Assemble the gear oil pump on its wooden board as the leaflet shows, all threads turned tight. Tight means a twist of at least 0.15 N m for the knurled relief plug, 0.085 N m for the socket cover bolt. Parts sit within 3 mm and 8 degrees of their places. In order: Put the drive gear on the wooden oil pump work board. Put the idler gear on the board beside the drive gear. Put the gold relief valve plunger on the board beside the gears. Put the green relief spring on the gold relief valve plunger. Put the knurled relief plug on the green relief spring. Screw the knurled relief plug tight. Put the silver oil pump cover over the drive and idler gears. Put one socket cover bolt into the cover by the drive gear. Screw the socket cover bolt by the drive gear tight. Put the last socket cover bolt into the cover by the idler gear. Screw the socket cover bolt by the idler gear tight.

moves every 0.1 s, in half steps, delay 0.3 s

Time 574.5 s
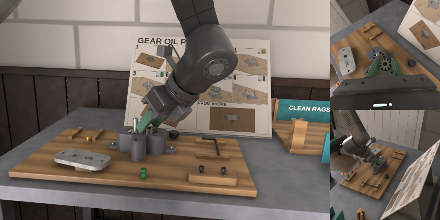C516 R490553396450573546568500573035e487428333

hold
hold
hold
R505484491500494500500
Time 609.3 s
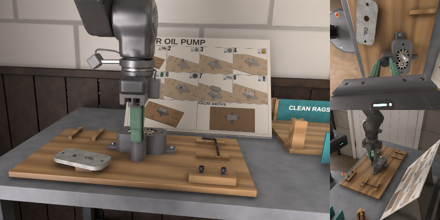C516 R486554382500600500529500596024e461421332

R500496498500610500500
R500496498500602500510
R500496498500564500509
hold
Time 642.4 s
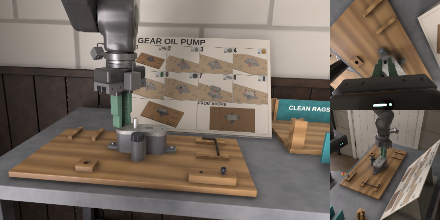C516 R476552397500600500544500590016e456425337

R500498498500390500500
R500498498500390500500
R500498498500390500500
R500498500500390500500
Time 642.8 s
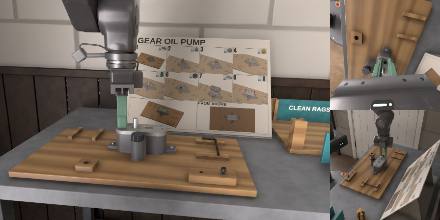C516 R476552397500600500462500593016e456425337

R500498498502390500500
R502500498502390500500
R502498498500390498500
R500498498500390498500
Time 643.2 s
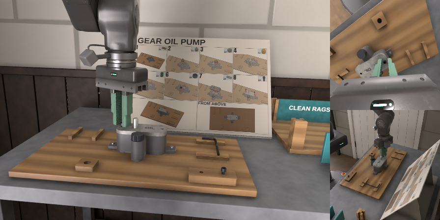C516 R476552397499600500406499534016e456425337

R500498498500390500500
R500498498500390500500
R500500498500390500500
R500500498500390500500
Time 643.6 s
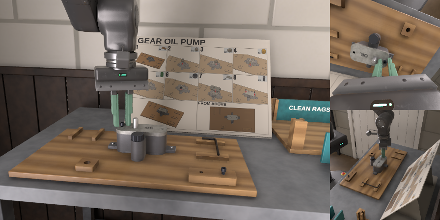C516 R476552397500600500412500453016e456425337

R500498498500390500500
R500498498502390500500
R500498498502390500500
R502498498500390500500
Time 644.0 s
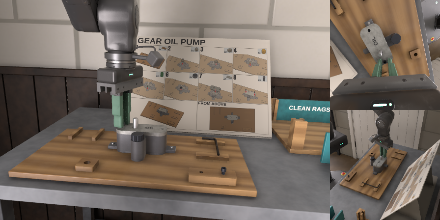C516 R476552397500600500476500403016e456425337

R502498498500390500500
R500498498500396500500
R500498498500436500500
R500498500502478500500
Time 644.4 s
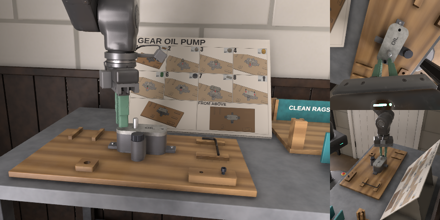C516 R476552397500600500556500417016e456425337

hold
R500498498500500500484
hold
R500500498
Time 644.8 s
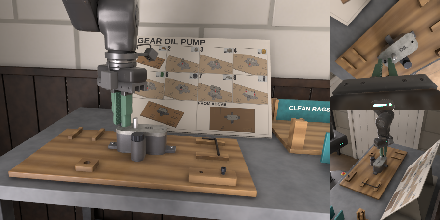C516 R476552397500600500577500437016e456424337

hold
hold
hold
R500498498500508500500
R500498498500546500500
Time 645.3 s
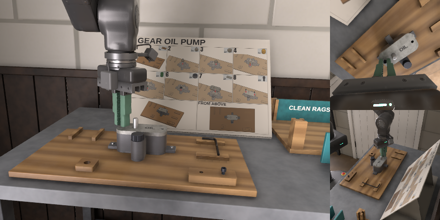C516 R476552397500600500577500437009e456425337

R500498498500588500500
R500498498500606500500
R500498498500610500500
R500498498500610500500
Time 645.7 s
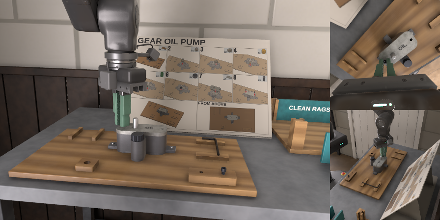C516 R476552397500600500560500420009e456425337

R500498498500610500500
R500498498500610500500
R500498498500610500500
R500498498500610500500
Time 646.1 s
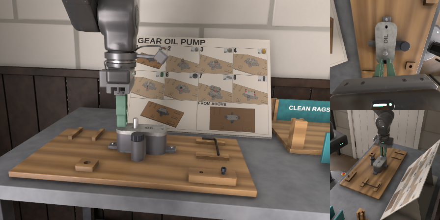C516 R476552397500600500481500402009e456425337

R500498498500610500500
R500498498500610500500
R500498498500610500500
R500498498500610500500
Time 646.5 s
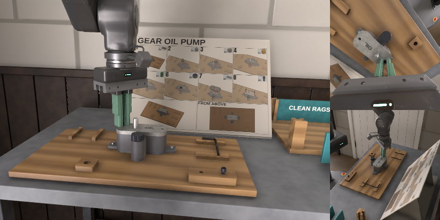C516 R476552397500600500414500449009e456425337

R500498498500610500500
R500498498500610500500
R500498498500610500500
R500498498502610500500
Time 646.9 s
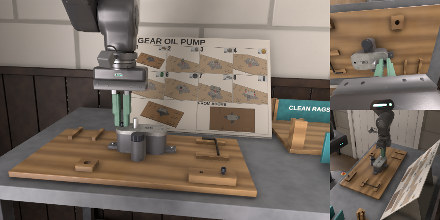C516 R476552397500600500404500529009e456425337

R500498498502610500500
R500498498500610502500
R500498498500610502500
R500498498500610500500
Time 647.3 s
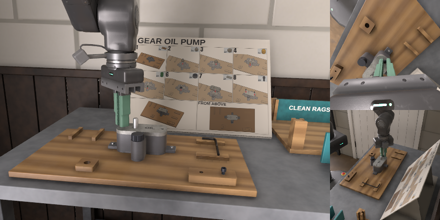C516 R476552397500600500458500591009e456425337

R500498498500610500500
R500496498500610500500
R500496498500610500500
R500496498500610500500
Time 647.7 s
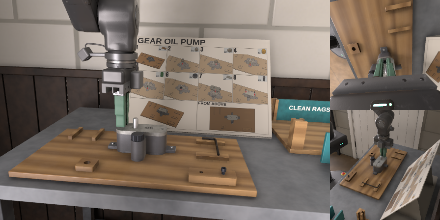C516 R476552397500600500539500592009e456425337

R500496498500604500510
R500496498500564500507
R500496498500522500500
hold
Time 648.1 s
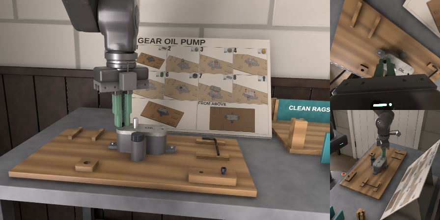C516 R476552397500600500594500533009e456425337

hold
hold
R500500498
hold
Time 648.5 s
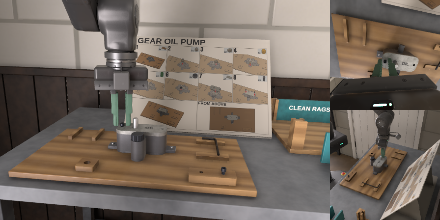C516 R476552397500600500599500515016e456425337

hold
R500498498502454500500
R500498498502408500500
R500498498500392500500
R500500498500390500500
R502500498500390500500
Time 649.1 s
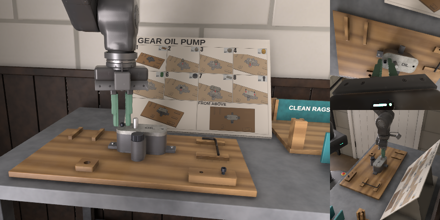C516 R476552397500600500592500538016e456424337

R502498498500390500500
R500498498500390500500
R500498498500390500500
R500498498500390500500
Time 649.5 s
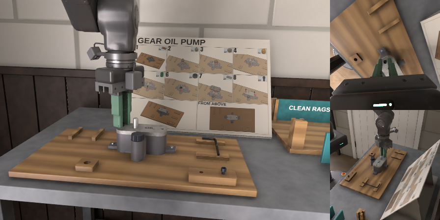C516 R476552397500600500534500594016e456425337

R500498498500390500500
R500498498500390500500
R500498498502390500500
R500500498502390500500
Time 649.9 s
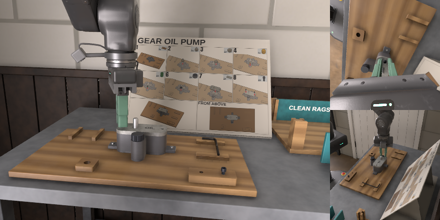C516 R476552397500600500453500588016e456425337

R502500498500390500500
R502498498500388498500
R500498498500390498500
R498498498500390500500
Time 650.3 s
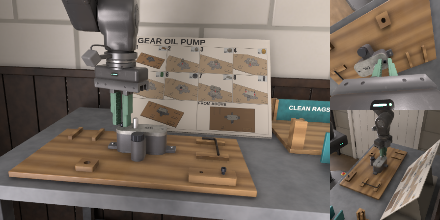C516 R476552396500600501403500524016e456425337

R500498500500390500500
R502498498500390500500
R500500498500390500500
R500500498500390500500
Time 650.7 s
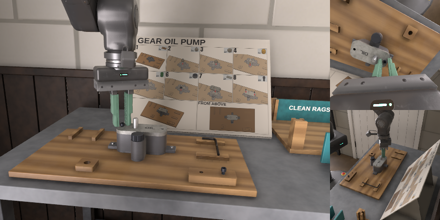C516 R476552397500600500417500444016e456425337

R500498498502390500500
R500498498502390500500
R502498498500390500500
R500498498500390500500
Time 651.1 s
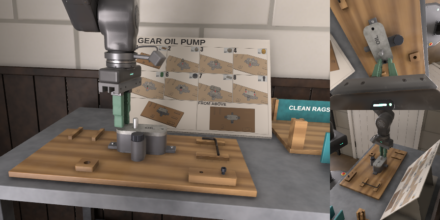C516 R476552397500600500486500401016e456425337

R500498498502398500500
R500498498502436500500
R500500498500478500500
hold
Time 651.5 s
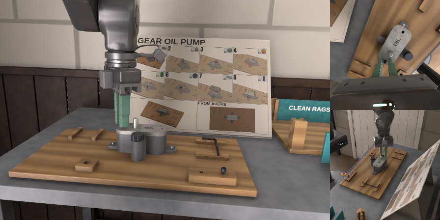C516 R476552397500600500564500423016e456424337

R500498498500500500484
hold
R502498498
hold
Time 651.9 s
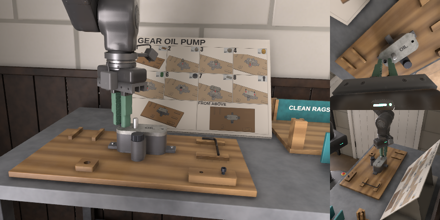C516 R476552397500600500577500436016e456425337

R500500500500508500500
R500500500500546500500
R500500500500588500500
R500500500500608500500
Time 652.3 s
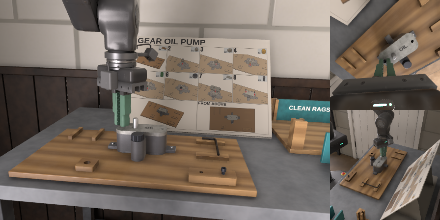C516 R476552396500600500577500436009e456425337

R500500498500610500500
R502498498500610500500
R502498498500610500500
R502498498500610500500
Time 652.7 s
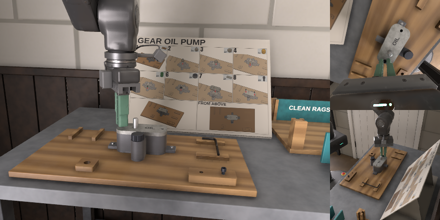C516 R476552397500600500522500403009e456425337

R502498498500610500500
R500498498500610500500
R500498498500610500500
R499498496500612500500
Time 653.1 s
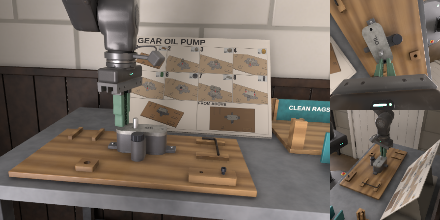C516 R476552397500600501443500418009e456424337

R499498496500612502500
R499498496500610502500
R499498496498610502500
R499498496498610502500
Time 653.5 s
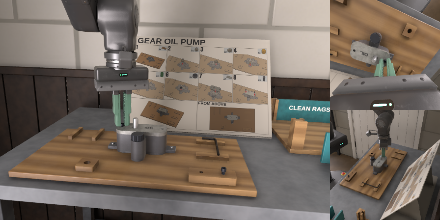C516 R476552397500600501401500488009e456424337

R499498496500610500500
R499498496500610500500
R499498496500610502500
R498498498500610502500
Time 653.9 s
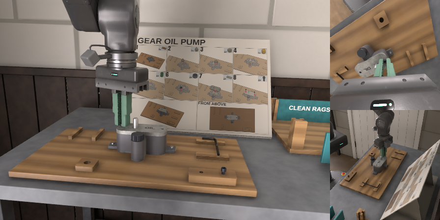C516 R476552397500600500425500566009e456424337

R498498498500610502500
R498498498500610500500
R498498498500610500500
R498498498500610502500
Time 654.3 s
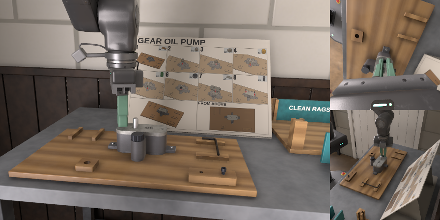C516 R476552397500600500498500600009e456424337

R498498498500610502500
R498498498500610502500
R498498498500602500510
R500498500500564500507
